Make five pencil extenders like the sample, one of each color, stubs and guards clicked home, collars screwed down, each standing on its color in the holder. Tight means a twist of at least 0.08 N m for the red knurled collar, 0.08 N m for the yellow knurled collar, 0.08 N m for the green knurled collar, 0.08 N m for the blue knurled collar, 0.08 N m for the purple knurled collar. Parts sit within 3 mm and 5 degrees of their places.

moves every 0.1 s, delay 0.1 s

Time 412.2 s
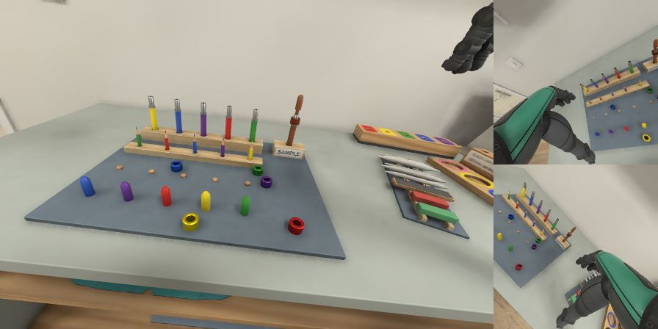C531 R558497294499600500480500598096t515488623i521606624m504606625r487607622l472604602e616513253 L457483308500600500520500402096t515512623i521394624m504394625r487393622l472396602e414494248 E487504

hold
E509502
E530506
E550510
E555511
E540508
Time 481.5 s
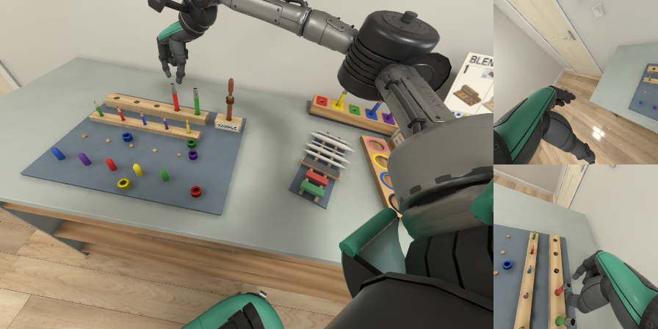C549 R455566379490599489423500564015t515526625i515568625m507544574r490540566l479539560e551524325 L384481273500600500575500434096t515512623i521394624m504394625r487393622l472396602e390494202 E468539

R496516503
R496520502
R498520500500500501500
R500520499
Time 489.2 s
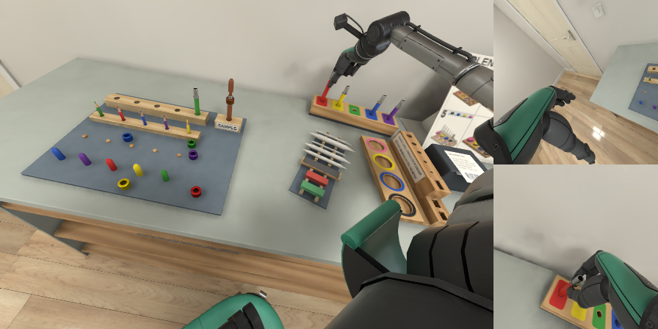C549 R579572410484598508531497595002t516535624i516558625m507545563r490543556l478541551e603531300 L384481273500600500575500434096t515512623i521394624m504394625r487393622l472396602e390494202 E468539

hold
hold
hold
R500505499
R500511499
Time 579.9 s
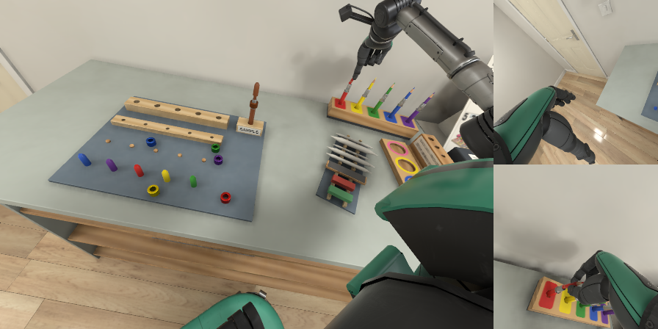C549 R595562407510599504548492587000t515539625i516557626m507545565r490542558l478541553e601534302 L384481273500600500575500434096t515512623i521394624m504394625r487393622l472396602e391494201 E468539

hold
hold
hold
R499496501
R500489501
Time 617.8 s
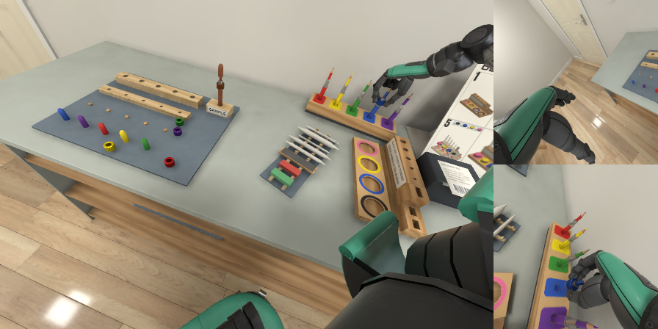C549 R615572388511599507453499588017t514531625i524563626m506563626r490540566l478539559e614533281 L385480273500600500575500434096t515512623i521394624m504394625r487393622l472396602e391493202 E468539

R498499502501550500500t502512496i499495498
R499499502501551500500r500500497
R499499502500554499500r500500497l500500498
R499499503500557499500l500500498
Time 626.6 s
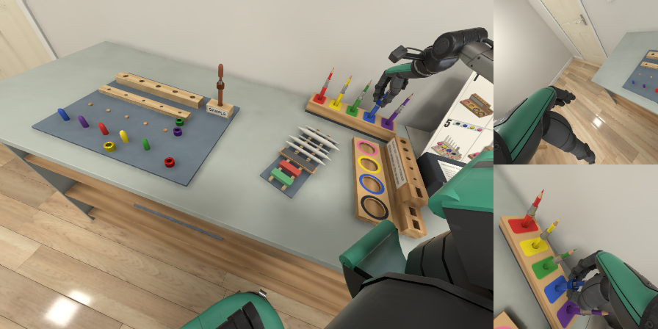C549 R615572388512599497521500598015t515532624i524561625m506562626r490540563l479540557e614531282 L385480273500600500575500434096t515512623i521394624m504394625r487393622l472396602e391493201 E468539

R500499502500558499500r500500497l500500498
R500499502500559498500r500500497l500501498
R500499502500559498500
R501499501499557499500r500501498l500501498e457500549
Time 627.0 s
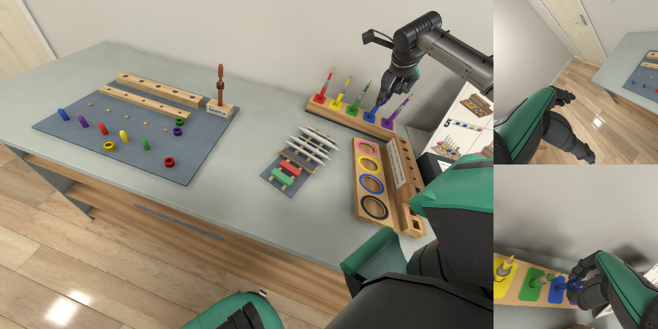C549 R615573389506599489587501550015t515532624i524561625m507562626r490540559l479540554e603532299 L385480273500600500575500434096t515512623i521394624m504394625r487393622l472396602e391493201 E468539

R500499500499540499500
R499498500499518499500
Rr499501499l500501498
hold
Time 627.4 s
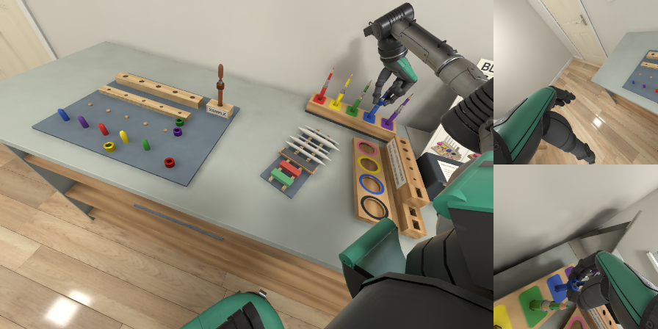C549 R615573389500599486600501506015t515531624i524561625m507562626r491541558l478541552e594532308 L384480273500600500575500434096t515512623i521394624m504394625r487393622l472396602e391493201 E468539

Rt501509497i499496499m499494497
R499499500500499500500t500504499i500499500m500497499l500500501
R499499500500496500500t500499500i500501500m500501500r501499501
R500499500500479500500
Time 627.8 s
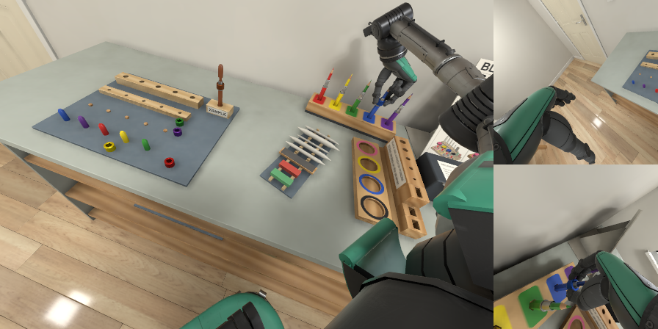C549 R615573389500599486600501507016t515531624i524561625m506562626r490541557l478542551e595532308 L384480273500600500575500434096t515512623i521394624m504394625r487393622l472396602e391493201 E468539

R500499499500458500500t500498500i500502500m500501500l500499501
R500500498501446500500t500498500i500502500m500502500
R499499497501442500500t500497500i500503500m500503500
R499499497500442501500
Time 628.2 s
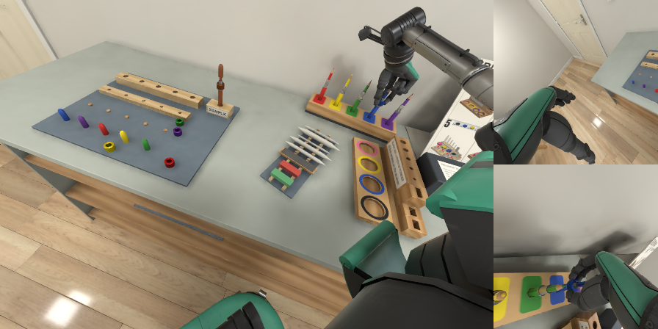C549 R615573389509599489578500562021t515529625i524563625m507565626r491540558l478541553e609532291 L384480273500600500575499434096t515512623i521394624m504394625r487393622l472396602e391493201 E468539

R500500497500442501500t500499500m500502500r500500501l501500501
R501500498501445501500m500501499r499500503l501499503e514501472
R501499498501448501500m500500499r500499504l501499504
R501499499501451502500i500501500
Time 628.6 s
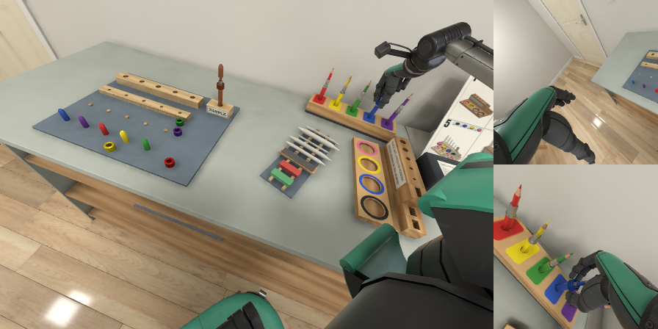C549 R615572388514599499508500600024t515527624i524565625m507567626r490540560l479540554e615531280 L385480273501600500575499434096t515512623i521394624m504394625r487393622l472396602e391493202 E468539

R502498499501452502500t500501500m500499500r500500502l500500503
R503499499500452501500r500500502l500500502
R503499499500454501500
R502499500500456501500r500500502l500500502
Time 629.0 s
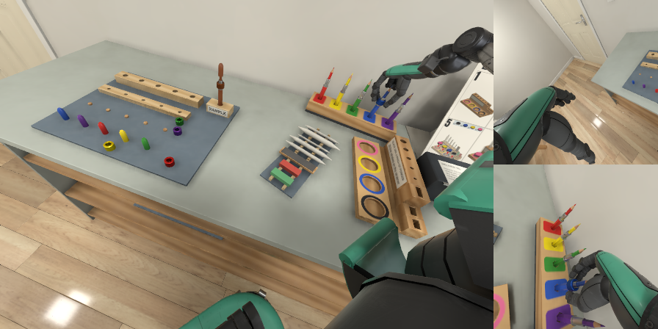C549 R616572388511599509443499582023t515528624i524566625m507566626r491540563l479540558e612532285 L385480273500600500575500434096t515512623i521394624m504394625r487393622l472396602e391493202 E468539

R501499500500463501500
R500498500500478501500r500500502
hold
Rr499501501
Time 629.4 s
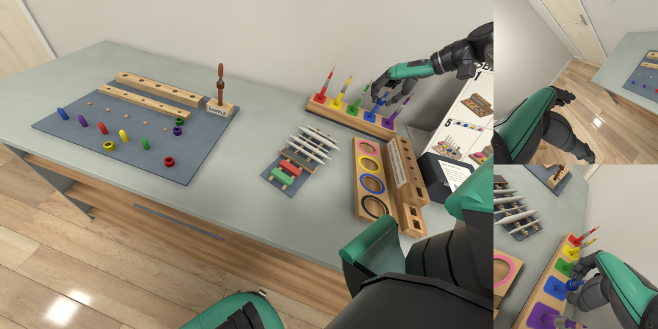C549 R616572388505599513414498550023t515528624i524566625m507566626r491540565l478540560e606531296 L385480273500600500575500434096t515512623i521394624m504394625r487393622l472396602e391493201 E468539

R500500499
hold
hold
R500500500500501500500t500504500i500496500m500495500
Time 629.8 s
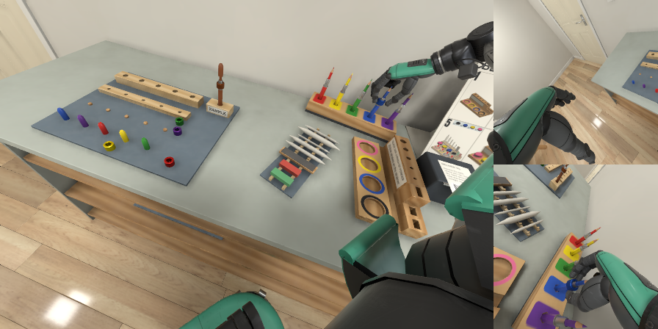C549 R616572388506599513414498551023t515528624i524566625m507566626r490540566l478540560e606532296 L385480273500600500575500434096t515512623i521394624m504394625r487393622l472396602e391493201 E468539

R500499500500505500500t500505500i500495500m500494500
R500500500500521499500t500505500i500495500m500494500
R499500500500537499500t500500499i500495500m500499499
R499500499500545500500t500504499i499499500m500498499e521504463
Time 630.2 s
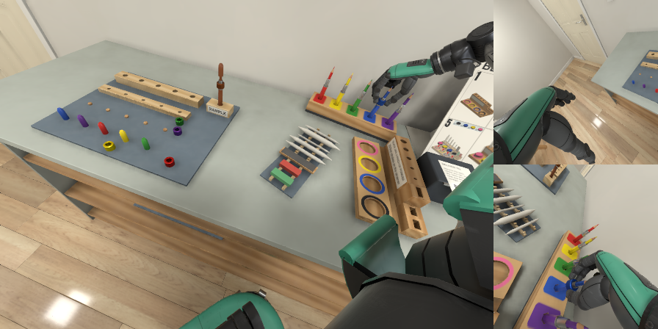C549 R616572388509599510426500567017t515530625i524562626m507562626r490540566l478540560e612532287 L385480273500600500575499434096t515512623i521394624m504394625r487393622l472396602e391493201 E468539

R498500500501547500500t501509498i499497499m499496498r500500499l501500499
R498500502501549500500t502513497i499496498m499493498r500500497l501500497
R499500502501549499500i499495498m499493497
R499500502500550499500i499494498m500493497r500500497
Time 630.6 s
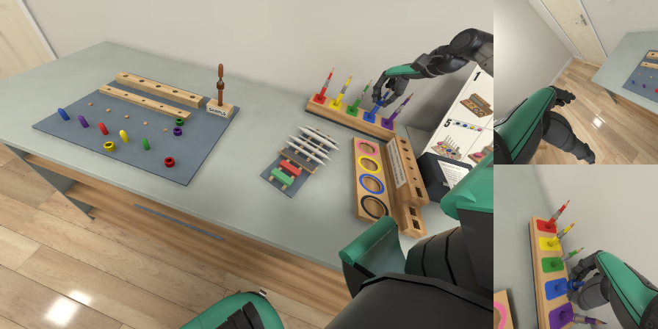C549 R615572388513599502485500599015t515532624i524562625m506562626r490540564l479540558e615531279 L385480273500600500575500434096t515512623i521394624m504394625r487393622l472396602e391493202 E468539

R500500502500553500500r500500497l501500498
R500499502501557500500l501500498
R500499502500558499500r500500497l500500498
R501499502500559499500r500501497l500500498
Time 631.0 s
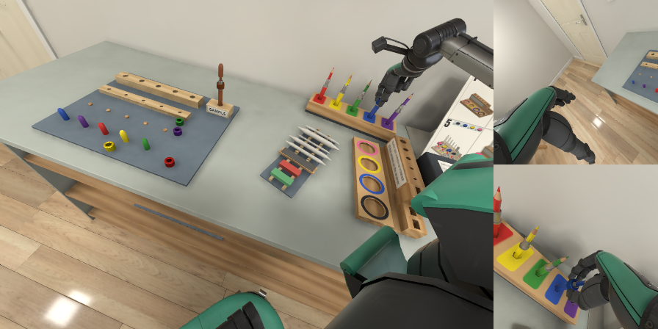C549 R615572388510599493559500581015t515532624i524561625m506562626r490540561l479540555e610531289 L385480273500600500575500434096t515512623i521394624m504394625r487393622l472396602e391493201 E468539

R501499502500559499500
R500499501499557499500r500501497l500501498e457501548
R499499500499539499500
R499498499499517499500
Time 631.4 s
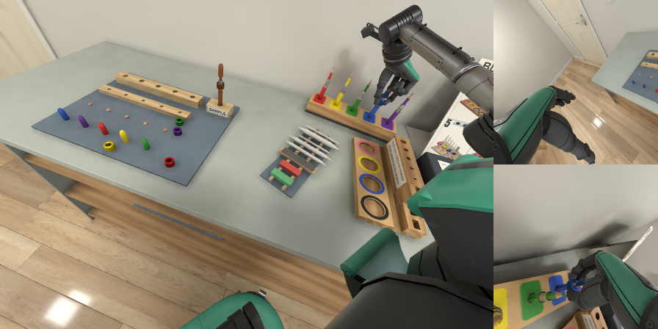C549 R615573389501599488599501513015t515532624i524561625m506561625r490541558l478540553e596532307 L385480273500600500575500434096t515512623i521394624m504394625r487393622l472396602e391493201 E468539

Rr500501499l500501498
hold
Rt501510497i499496499m500495498
Rt500504499i499498499m500498499l500500501
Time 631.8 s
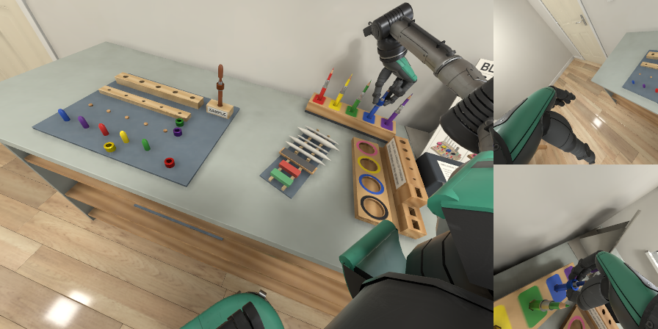C549 R615573389500599487600500506015t515532624i524561625m506561625r490542556l478542551e595532308 L384480273500600500575500434096t515512623i521394624m504394625r487393622l472396602e391493201 E468539

R500500500500497500500t500499500i500501500m500501500r500499500
R500500500500479500500m500501500
R500500499500458500500t500498500i500501500m500502500
R500499498500446500500t500498500i500502500m500502500
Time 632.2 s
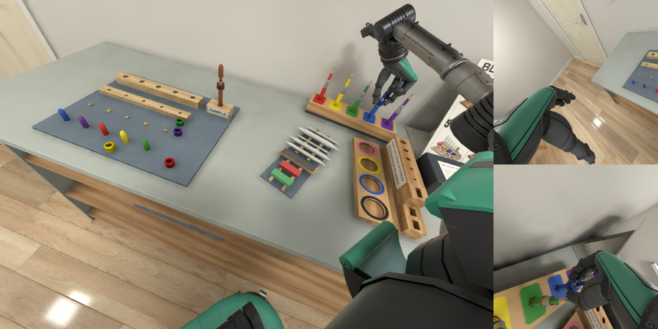C549 R615573389505599488594500535018t515530625i524562625m506563626r490541557l478542552e602532301 L384480273501600500575499434096t515512623i521394624m504394625r487393622l472396602e391493201 E468539

R499499497500442501500t500497500i500503500m500503500
R499499497500441501500
R499500497500441501500r500500501l500499501e521499462
R500500498501445501500r500498503l500500502
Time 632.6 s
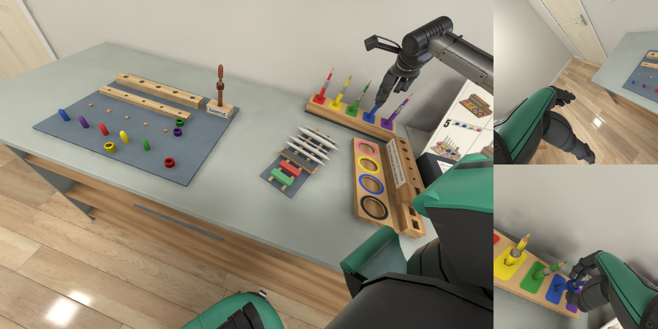C549 R615573388513599495536500593024t515527625i524565625m506566626r490541557l478541552e613531283 L384480273500600500575499434096t515512623i521394624m504394625r487393622l472396602e391493202 E468539

R500499499501449501500r500499506l501498505
R501498499501451501500r500500504l501499503
R502499499500451502500t500501500r500500503l500500503
R502499499500451502500r500500502l500500502
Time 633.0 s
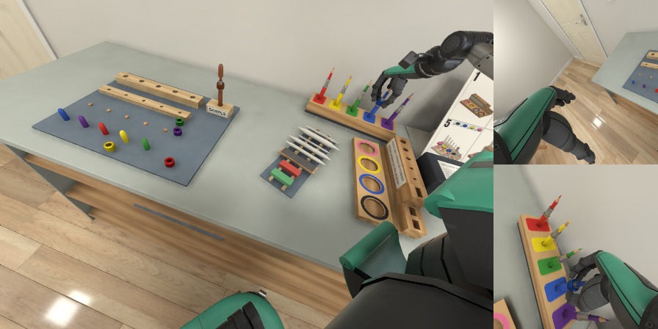C549 R615572388513599505466500594024t515527625i524565625m506566626r490540562l478540556e615532280 L385480273500600500575500434096t515512623i521394624m504394625r487393622l472396602e391493202 E468539

R502499499501453501500r500500502
R502498500501456501500r500500502
R501498500500463501500r500500502l501500501
R499499500500479500500
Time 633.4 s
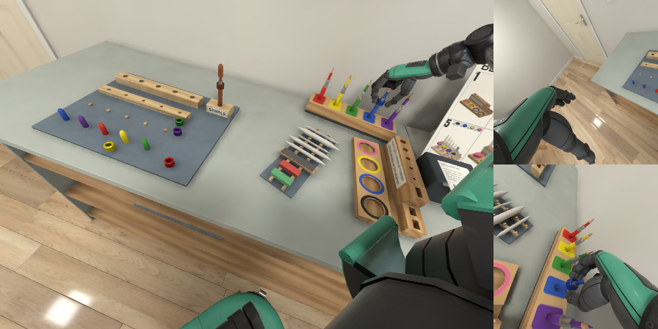C549 R616572388507599513417498556023t515528625i524565625m506566626r490540564l478540558e608532293 L385480273500600500575500434096t515512623i521394624m504394625r487393622l472396602e391493201 E468539

R499499500500493500500
Rr500501501l500499501
hold
R501500499t500505500i499496500m500494499
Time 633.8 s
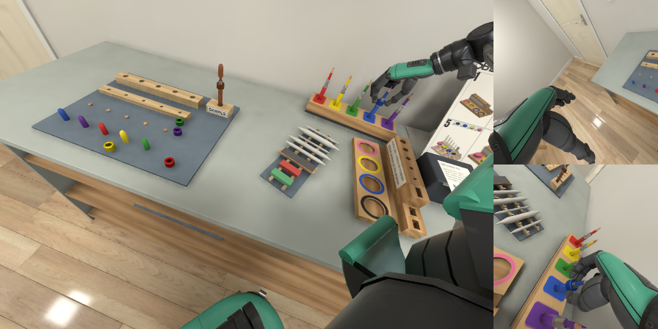C549 R616572388506599514414498550023t515528625i524565625m506566626r490540566l479539559e606532295 L385480273500600500575500434096t515512623i521394624m504394625r487393622l472396602e391493202 E468539

R500500499500502500500i499495500
R500500499500510500500t500505500m500494500
R500500499499526500500t500502500i500499500m500499500
R499501499499540500500t501507498i500498499m500498499r500500499l500500499e522504464
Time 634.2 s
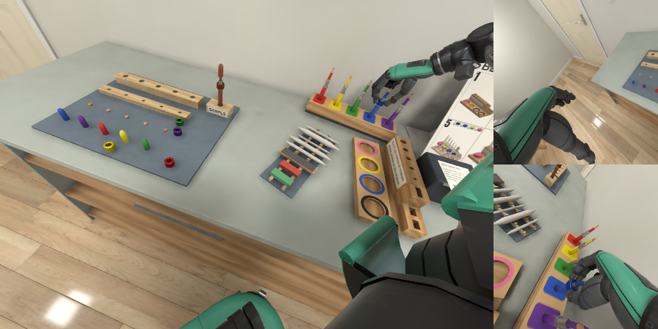C549 R616572388508599511424499565017t515530625i524562626m506562626r490540566l479539560e610532290 L385480273500600500575499434096t515512623i521394624m504394625r487393622l472396602e391493201 E468539

R499501500500546500500t502511497i499496499m500496498r500500497l501500497
R498500501501548500500t502513496i499495498m500495497
R498500501501549499500t502511496i499494498r500500497
R498500502500549499500t502511497i499492498m500493498r500500497l501501497e501498497
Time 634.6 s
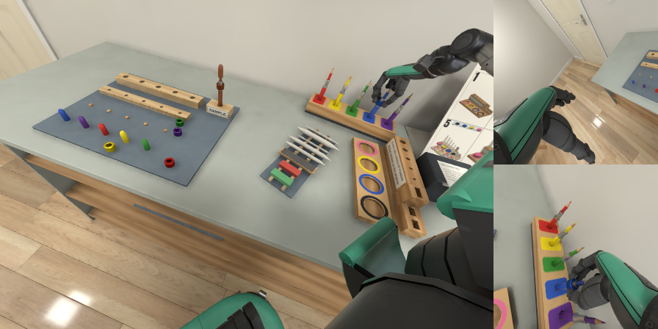C549 R615572388513599503482500598015t515533624i524563625m506562625r490540563l479539557e615531279 L384480273500600500575500434096t515512623i521394624m504394625r487393622l472396602e391493201 E468539

R499500502500551499500
R500499502500554499500i499493498r500500497
R500500502500557499500t502512497r499500497l500500498
R501500502500559499500
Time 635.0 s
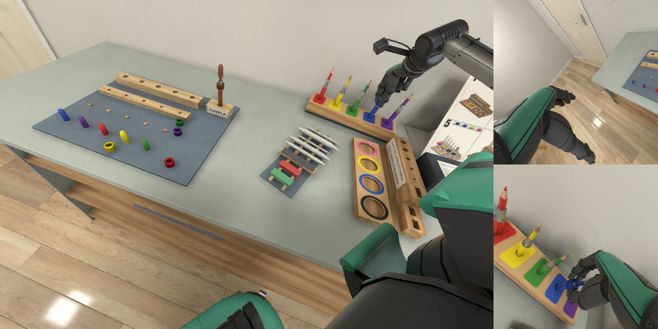C549 R615572388510599493555501583015t515532624i524562625m507561626r490540560l479540554e612531286 L384480273500600500575500434096t515512623i521394624m504394625r487393622l472396602e391493201 E468539

R501499502500559499500r500501497l500500498
R501499501499559499500
R500499500499553499500
R499499499499533499500r499501499l500501499
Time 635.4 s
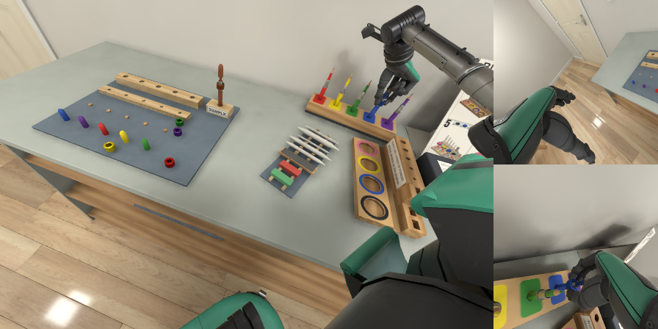C549 R615573388500599488599502517015t515532625i524562625m507561626r491541557l479540552e598533305 L385480273500600500575500434096t515512623i521394624m504394625r487393622l472396602e391493201 E468539

hold
R499499499499502499500
Rt502512496m499494497r500502499l500501499
hold
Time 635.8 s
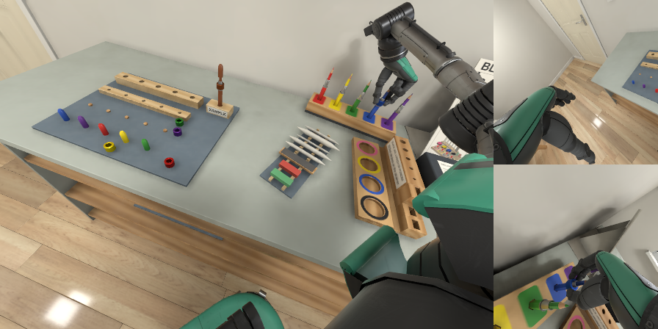C549 R615573388500599487600501506015t515532625i524562625m507561626r490542556l478541551e595533308 L384480273500600500575500434096t515512623i521394624m504394625r487393622l472396602e391493201 E468539

Rt501509498i499495499m500496498r500501500
R500499499500499500500t500502500i500499500m500499500r500499500l500500501
R500499499500493500500t500499500i500501500m501501500l500499501
R500500500500473501500t500498500m500501500r500499500
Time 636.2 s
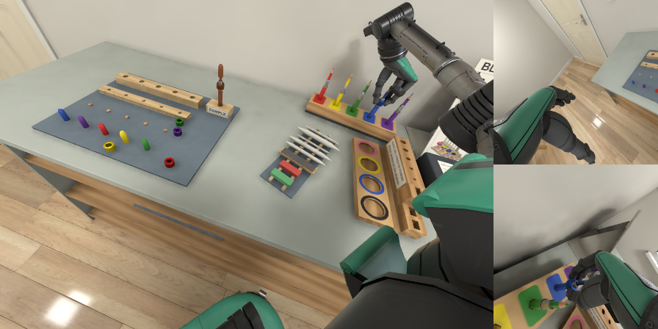C549 R615573388501599486599501510017t515531625i525563626m506562626r490542556l478541551e596533307 L384480273500600500575499434096t515512623i521394624m504394625r487393622l472396602e391493201 E468539

R500500499500453501500t500498500i500502500m500502500
R500499497500444501500t500498500i500502500m500503500
R499499497501442501500t500497500i500503500m500503500e533495454
R499500498501442501500i500501500m500503500r500499502l501500501
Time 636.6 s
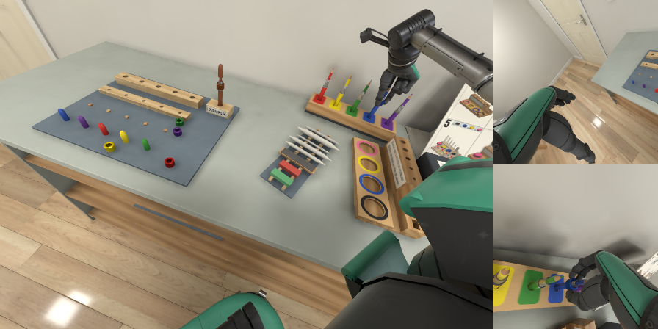C549 R615572388509599491567501574022t515529625i524566626m507565626r490542556l478541551e610531290 L385480273500600500575500434096t515512623i521394624m504394625r487393622l472396602e391493202 E468539

R499501498500442501500t500499500m500501500r500498503l501499504
R501499498500446501500i499499500r500499506l501499503e512503474
R502499498501449502500l500499506
R502499499501451503500r500500503
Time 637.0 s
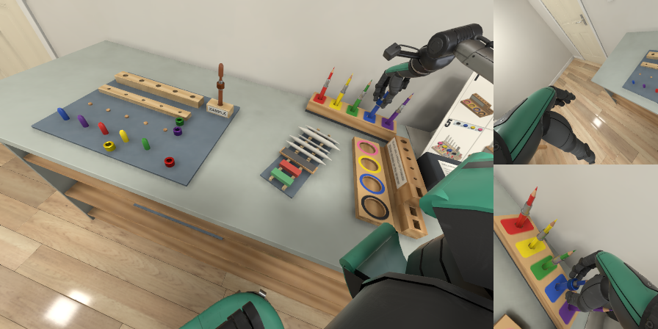C549 R615572388513599500494500600024t515527625i524566626m507567626r490540562l479539555e615532280 L385480273500600500575500434096t515512623i521394624m504394625r487393622l472396602e391493201 E468539

R502500499501452502500r500500502
R501499500501452501500r500500502
R501499500500455501500r500500502l501500501
R502498500500457501500r500500502
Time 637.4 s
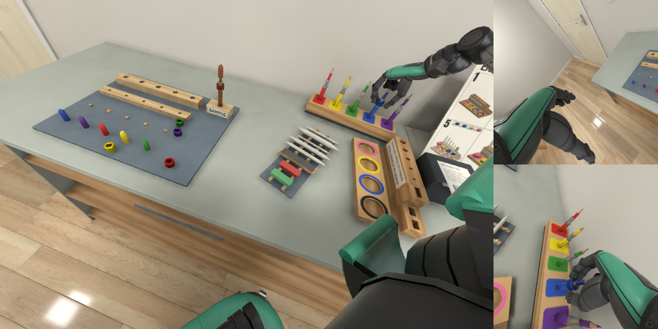C549 R616572388509599509433500574024t515527625i523565626m507567626r490540564l478539559e612533287 L384480273500600500575500434096t515512623i521394624m504394625r487393622l472396602e391494201 E468539

R501499499500467501500r500500502
R500499500500483501500
hold
hold
